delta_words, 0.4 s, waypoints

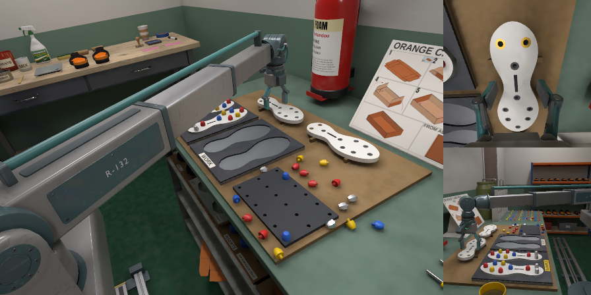R 157 479 1024, 0 100 0, 90 0 44, 74. Base. Camera 525, -7 54 84, 99 12 0

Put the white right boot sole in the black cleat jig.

R down 1 tipaway 0 close 40
